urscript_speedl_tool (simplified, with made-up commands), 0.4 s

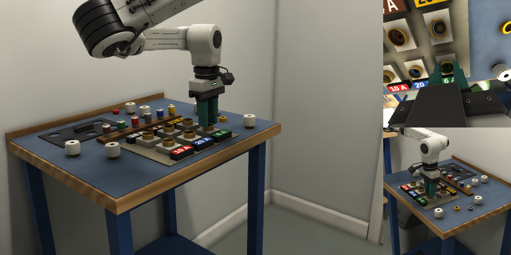R 34 324 1002, 1 100 0, 69 -1 72, 28. Base. Camera 373, -1 32 95, 100 3 0

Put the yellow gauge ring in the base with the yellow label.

speedl(in_tool([0.009, 0.019, -0.041, 0.01, 0.00, 0.00]), a=5)
rq_move(179)
set_base([0.000, 0.000, 0.000])
